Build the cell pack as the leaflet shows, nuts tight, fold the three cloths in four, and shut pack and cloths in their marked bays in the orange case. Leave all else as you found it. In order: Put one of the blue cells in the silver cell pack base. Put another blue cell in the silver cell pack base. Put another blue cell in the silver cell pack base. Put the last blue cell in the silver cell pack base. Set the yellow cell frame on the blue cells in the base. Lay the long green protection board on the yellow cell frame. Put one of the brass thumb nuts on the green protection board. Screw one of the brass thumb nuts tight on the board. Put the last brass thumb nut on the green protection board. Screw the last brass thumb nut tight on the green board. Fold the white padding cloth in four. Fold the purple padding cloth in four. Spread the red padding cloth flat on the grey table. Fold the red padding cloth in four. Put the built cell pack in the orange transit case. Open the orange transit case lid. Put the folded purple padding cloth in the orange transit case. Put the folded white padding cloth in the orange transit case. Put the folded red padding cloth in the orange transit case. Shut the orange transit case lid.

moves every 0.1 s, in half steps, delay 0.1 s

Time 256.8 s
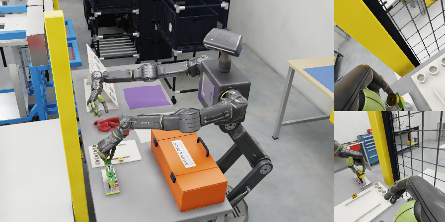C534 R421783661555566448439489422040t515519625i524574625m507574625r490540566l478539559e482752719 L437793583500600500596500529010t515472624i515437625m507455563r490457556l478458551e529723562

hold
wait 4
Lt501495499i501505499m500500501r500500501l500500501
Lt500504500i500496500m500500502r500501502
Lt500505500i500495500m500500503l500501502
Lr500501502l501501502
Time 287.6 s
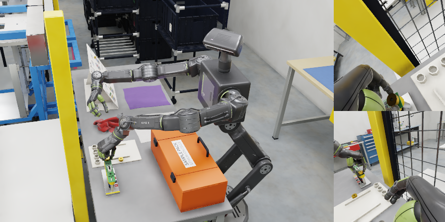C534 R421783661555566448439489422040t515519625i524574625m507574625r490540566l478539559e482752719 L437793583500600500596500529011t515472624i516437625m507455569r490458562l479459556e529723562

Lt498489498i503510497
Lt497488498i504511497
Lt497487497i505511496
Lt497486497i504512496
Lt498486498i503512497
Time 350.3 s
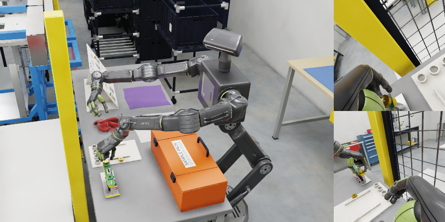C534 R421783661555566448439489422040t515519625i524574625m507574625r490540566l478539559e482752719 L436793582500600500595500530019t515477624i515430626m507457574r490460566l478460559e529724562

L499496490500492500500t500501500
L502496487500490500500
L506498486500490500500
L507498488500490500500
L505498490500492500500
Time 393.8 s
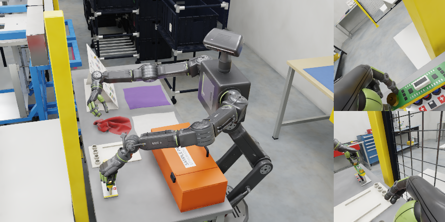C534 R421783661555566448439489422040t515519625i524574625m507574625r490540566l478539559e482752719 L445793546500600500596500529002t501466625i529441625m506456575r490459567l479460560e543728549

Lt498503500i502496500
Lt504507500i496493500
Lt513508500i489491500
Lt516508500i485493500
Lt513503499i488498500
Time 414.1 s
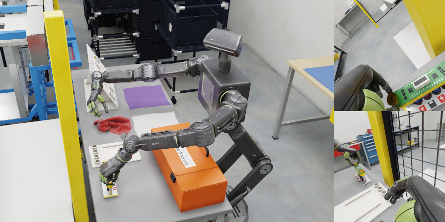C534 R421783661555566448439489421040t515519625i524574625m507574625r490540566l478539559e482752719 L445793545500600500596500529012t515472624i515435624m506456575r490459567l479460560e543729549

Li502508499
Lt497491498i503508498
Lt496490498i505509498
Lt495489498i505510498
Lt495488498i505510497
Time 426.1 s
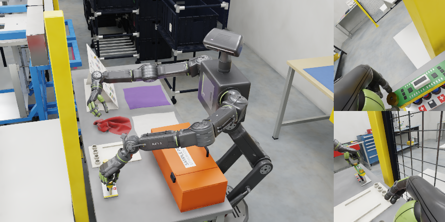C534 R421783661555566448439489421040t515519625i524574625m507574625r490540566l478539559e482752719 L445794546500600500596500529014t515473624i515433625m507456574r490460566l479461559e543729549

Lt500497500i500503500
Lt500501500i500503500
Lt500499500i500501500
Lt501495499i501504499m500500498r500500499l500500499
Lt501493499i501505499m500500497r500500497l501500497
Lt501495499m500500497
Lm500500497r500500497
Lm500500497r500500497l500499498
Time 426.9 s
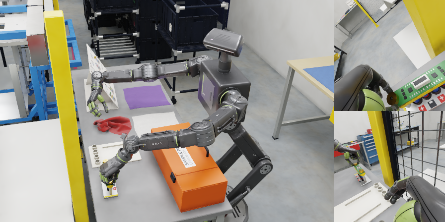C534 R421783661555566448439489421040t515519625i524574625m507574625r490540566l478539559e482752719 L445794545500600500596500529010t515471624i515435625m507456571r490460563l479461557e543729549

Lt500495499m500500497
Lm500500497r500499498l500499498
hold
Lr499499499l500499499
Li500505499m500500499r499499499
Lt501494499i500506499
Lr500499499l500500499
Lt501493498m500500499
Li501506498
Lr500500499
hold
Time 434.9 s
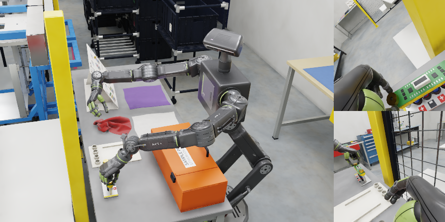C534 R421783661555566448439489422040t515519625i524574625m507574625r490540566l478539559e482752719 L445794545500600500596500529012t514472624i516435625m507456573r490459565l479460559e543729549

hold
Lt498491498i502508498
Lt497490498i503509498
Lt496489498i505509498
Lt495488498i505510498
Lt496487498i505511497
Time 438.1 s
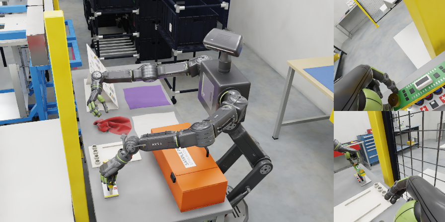C534 R421783661555566448439489421040t515519625i524574625m507574625r490540566l478539559e482752719 L445794545500600500596500529001t502464624i528440626m507456573r490459565l479460559e543729549

Lt501507500i497495500
Lt509508500i490492500
Lt514508500i486493500
Lt499500500i501500500
Lt501500500i500501500
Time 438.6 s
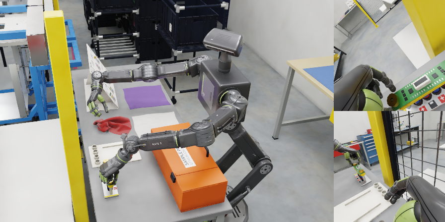C534 R421783661555566448439489422040t515519625i524574625m507574625r490540566l478539559e482752719 L445794546500600500596500528014t507473625i522432626m507456573r490459565l479460559e543729549

Lt506501500i496499500m499500502r500500501l500501501
hold
Lt505502500
L502496501500498500500t503497500i498508500
L502496501500496500500t502495499i499503499
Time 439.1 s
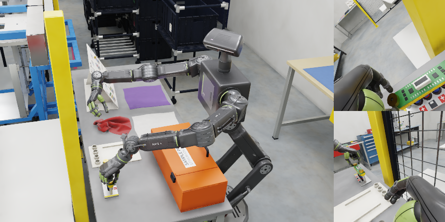C534 R421783661555566448439489422040t515519625i524574625m507574625r490540566l478539559e482752719 L445794546500600500596500528016t513475625i517431626m506456574r490459566l478461560e543729549

L501498504500494500500t502490498i500507498m500500498r500500498l501500498
L501498504500492500500t501489497i500505497m500500497r500500497l501500497
L501496504500492500500t501489498
L501494504501492502500i500505499m500500497r500500497l501500497
L501494504501490502500t502491498m500500497r500500497
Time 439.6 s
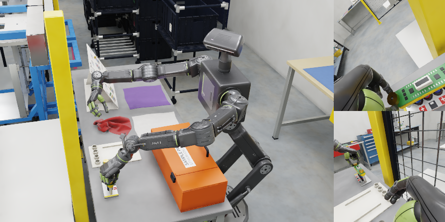C534 R421783661555566448439489421040t515519625i524574625m507574625r490540566l478539559e482752719 L445794545501600500594499534010t514471624i516437624m506456572r490459564l479461557e543729549

L501496504500490500500t503493498i501505499m500500497l500500498
L502496506500492500500t502496499i501503499m500500499
L502496506498492501500t501499500i500501500m500500501r500500501l500500501
L502496506500490500500t500501500i499499500m500500502
L501496504500492500500t500503500i499497500
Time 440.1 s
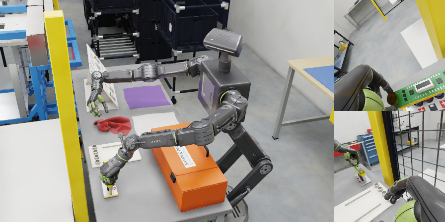C534 R421783661555566448439489421040t515519625i524574625m507574625r490540566l478539559e482752719 L445794545500600500591500542010t513471624i516435625m506456569r490460561l479461555e543728549

L503496503500494500500t501505500i500495500
Li500496500
Lt501504500i500498500m500500501r500500501l500500501
Lt501502500i500499500m500500502r500500502l500500502
hold
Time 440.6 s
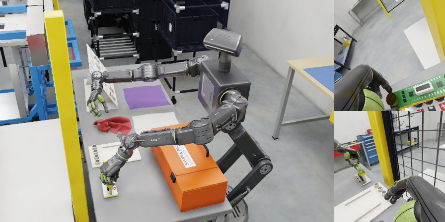C534 R421783661555566448439489422040t515519625i524574625m507574625r490540566l478539559e482752719 L445794546500600500589500546018t514477624i515431625m506456571r490460563l479461557e542727550

Lm500500502r500500502l500500502
Lt501497500i500501500m500500502r500500502l500500502
Lt501494500i500504500
hold
Lt500496500i499504500
Lt500496500i500504500
Lt500501500i500504500
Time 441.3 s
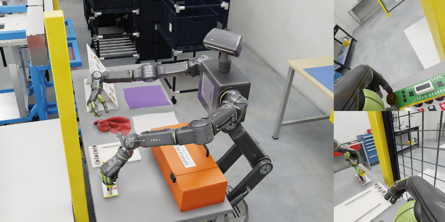C534 R421783661555566448439489422040t515519625i524574625m507574625r490540566l478539559e482752719 L445794546500600500589500546012t515472624i515433625m506456574r490460566l479461560e542727550

Lt500499500i500501500
Lt501492498i501507498m500500499r500500499l500500499
Lt501485496i502513496m500500497r500500497l501500497
Lt501483495i502516495
Lm500500497r500500497
Lt501484495i502516495m500500497r500500497l501500498
Lm500500497l500500498
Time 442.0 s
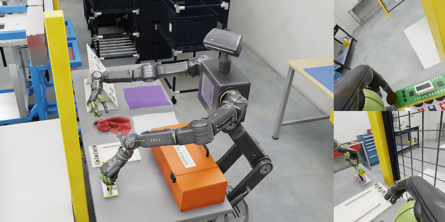C534 R421783661555566448439489421040t515519625i524574625m507574625r490540566l478539559e482752719 L445794546500600500589500546009t515470624i515436625m506456571r490460562l479461557e542727550

Lm500500497r500500497l500500498
Lt502484495m500500497r500500497l500500498
hold
Lm500500497r499499498l500499498
hold
Lm500500497r500499498l500499498
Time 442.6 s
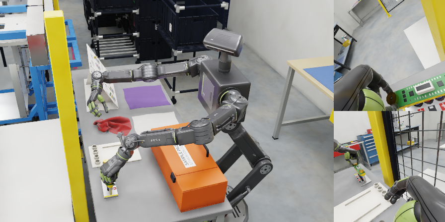C534 R421783661555566448439489421040t515519625i524574625m507574625r490540566l478539559e482752719 L445794546500600500589500546009t515470624i515436625m507456566r490460558l479460553e542727550

Lt502483495i503517495m500499498r500499499l500499499
L501500502t503471488i505528488m500499499r500498499
L502506501t505461481i507537480
L503512503i507537480
L502514506t506461480
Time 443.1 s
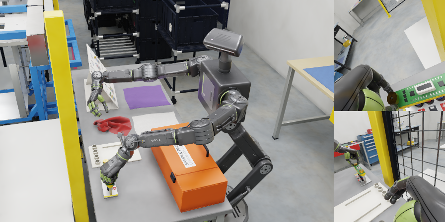C534 R422783661555566448439488421040t515519625i524574625m507574625r490540566l478539559e482752719 L445794545499600500588501547008t514469624i517437625m507455563r490457556l478459552e542727550

L504516505t507461480
Lr500499499l500499499
hold
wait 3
L505518503501502496500t509461481
L505516503501506496500
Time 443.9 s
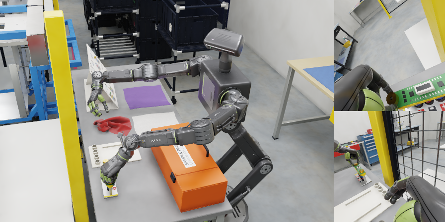C534 R422783661555566448439488422040t515519625i524574625m507574625r490540566l478539559e482752719 L445794546498600500588502547008t513469624i515437625m507455563r490457556l478458551e542728550

L505516503501508496500
L503516503501510498500
L506516505501510498500
L506516505499510496500
L504516505499510496500
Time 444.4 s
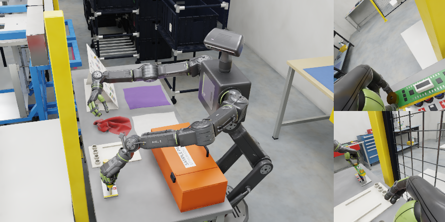C534 R422783661554566448439488422040t515519625i524574625m507574625r490540566l478539559e482751719 L445794546498600500592502540008t515469624i515437625m507455563r490457556l478458551e543729549

L504516505501510498500
L504516505501510498500
L504516505501510498500
L504516505501510498500
L504516505501510496500
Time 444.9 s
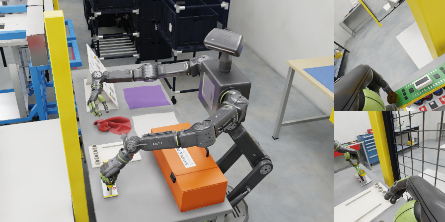C534 R422783661554566448439488421040t515519625i524574625m507574625r490540566l478539559e482752719 L445794545498600500595502532008t517469624i515437625m507455563r490457556l478458551e544730548

L504516507501510496500
L504516507499510498500
L504516507501510498500
L504516507501510498500
L504516507501510498500
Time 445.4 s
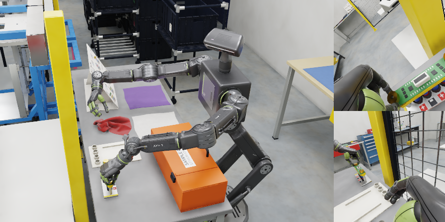C534 R422783661555566448439489422040t515519625i524574625m507574625r490540566l478539559e482752719 L445794545499600500597501524008t518469624i515437625m507455563r490457556l478458551e544731548

L504516507499510498500
L504516507499510498500t501461480
L504516507501510498500
L502516508501510496500
L502516508499510496500
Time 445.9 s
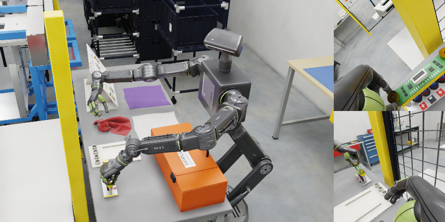C534 R422783661554566448439488422040t515519625i524574625m507574625r490540566l478539559e482752719 L445794545498600500599501515007t519468624i515437625m507455563r490457556l478458551e545732547

L504516507499510498500
hold
L504516507499506498500t499462481
hold
L504516507501504498500
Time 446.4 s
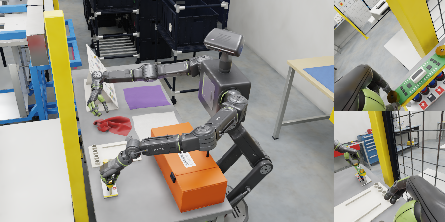C534 R422783661554566448439489422040t515519625i524574625m507574625r490540566l478539559e482752719 L445794545499600500600501509007t519468624i515437625m507455563r490457556l478458551e545733547

L504516507501506498500
hold
L504516507499504496500
L504516507499506496500
hold
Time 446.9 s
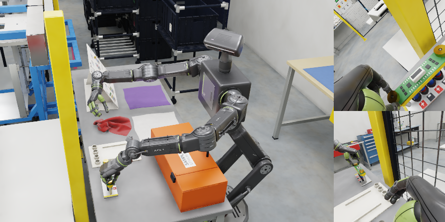C534 R422783661554566448439488422040t515519625i524574625m507574625r490540566l478539559e482752719 L445794545499600500600501507007t519468624i515437625m507455563r490457556l478458551e545734547

L504516507499504498500t498462481
L504516507499506498500
L504516507501508498500
L504516507501508498500
L504516507499508498500
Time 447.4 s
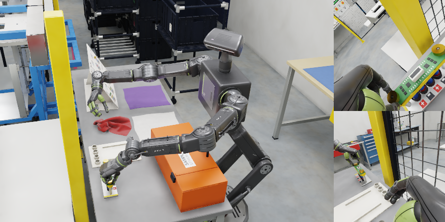C534 R422783661555566448439488422040t515519625i524574625m507574625r490540566l478539559e482752719 L445794545499600500600501503007t518468624i515437625m507455563r490457556l478458551e545735547

L504516507499508498500
hold
L501498502500500500500
hold
Lt497462481i507538480
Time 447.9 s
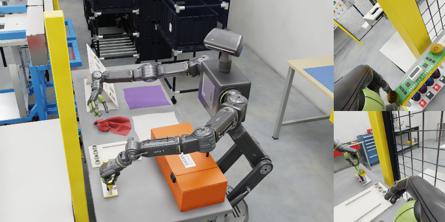C534 R422783661555566448439489422040t515519625i524574625m507574625r490540566l478539559e482752719 L445794545499600501600501501007t518469624i515437625m507455563r490457556l478458551e545735547

hold
hold
Lt498472489i505528488
Lt501492498i501509498
Lt506502500i500498500
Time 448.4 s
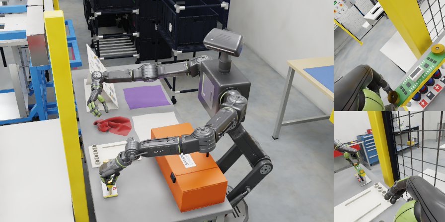C534 R421783661555566448439489422040t515519625i524574625m507574625r490540566l478539559e482752719 L445794545499600501600501501006t511468623i516438625m507455563r490457556l478458551e545735547

Lt506504500i500496500
Lt505507500i500494500
Lt503511500i500490500m500501505r500501502l500501501
Lt500509500m500502507r500502506l500501504
Lt499504500i500497500m500502508r500502504l500502504
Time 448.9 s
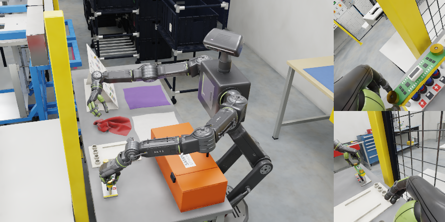C534 R421783661555566448439489422040t515519625i524574625m507574625r490540566l478539559e482752719 L445794545499600501600501500018t517475624i515430625m507455564r490457556l478458551e545735547

Lt498500500i499501500m500500506r500502506l501502506
Lt498498501r500501505
Lm500499502r500501505l501501504
Li500501500r500500502
Lr500500501
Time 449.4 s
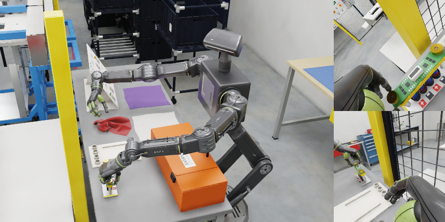C534 R421783661555566448439489422040t515519625i524574625m507574625r490540566l478539559e482752719 L445794545499600501600501500022t515479624i515427625m507456573r490460565l479461558e545735547

hold
hold
R508496500501500502500 L502486501
R510494499504500505500 L503474503
R514492498509502510500 L502456506500498500500
R519486492510502514500 L503446510t500503500i500498500
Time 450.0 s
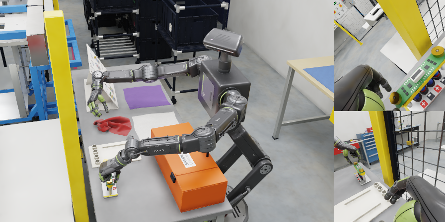C534 R422783661553569450439489421040t515519625i524574625m507574625r490540566l478539559e482754722 L445791545499600501600501500021t515478625i515428625m507456574r490460566l479461559e545734547

R520486490511502515500 L504448522500494500500
R520486490513504517500 L507458536500490500500t500505500i500495500
R519486488516504518500 L506470548500488500500
R519486488513502517500 L506476555499488498500t500505500i500495500e494472508
R519484488513502517500 L507476558499488498500t500504500i500496500e491468511
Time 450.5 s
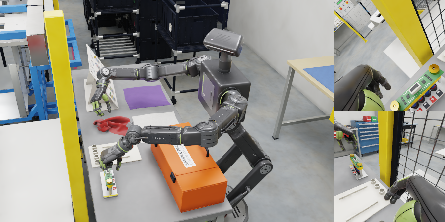C534 R426780657540582459439490421040t515519625i524574625m507574625r490540566l478539559e485759733 L446780554499600501600501509028t515483625i515423625m507456574r490460566l479461559e547728547

R518486490513502517500 L507476556499486498500t500505500i500495500
R519486494515504516500 L507478558499486498500t500505500i500496500
R518486497515506516500 L507478558500486500500t500505500i500496500
R515488502517508514500 L509480558500488500500t500504500i500496500
R516488504516510512500 L508484560500490500500t500504500i500496500
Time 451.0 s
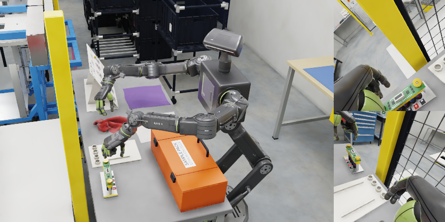C534 R430777656525592470437492423040t515519625i524574625m507574625r490540566l478539559e485758738 L448774569499600500598501522039t514490625i515416625m507456574r490460566l479461559e545720549

R514488504516512512500 L505490565e477482522
R514490506516510512500 L503494566499498498500t500503500i500497500
R516490506517510509500 L504498568
R514488506517510509500 L506498567t500502500i500498500
R514488504516510512500e497478503 L505498565
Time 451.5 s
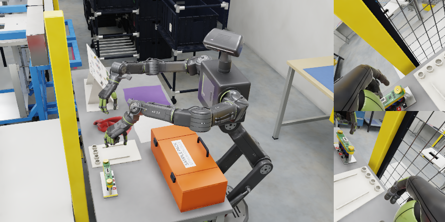C534 R433775657512598484430497429040t515519625i524574625m507574625r490540566l478539559e485754742 L449773586500600499597500526045t514494625i515412625m507456574r490460566l479461559e540716554

R516490504516510512500 L506498567t500502500i500498500
R514490504516510512500 L506498567
R512492505514510510500 L504498561t500502500e475490528
R511492503510506505500 L504498547e480490525
R507496502507502502500 L502498529
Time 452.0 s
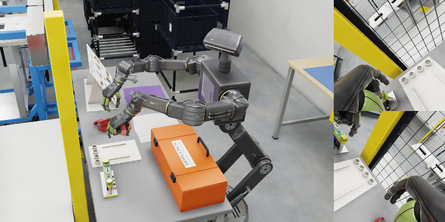C534 R435773659501600498424499436040t515519625i524574625m507574625r490540566l478539559e485749742 L450773604500600499597500525048t515497625i515410625m507456574r490460566l479461559e533713561

R504496501 L502498514
R504496499501500502500
hold
hold
hold
hold
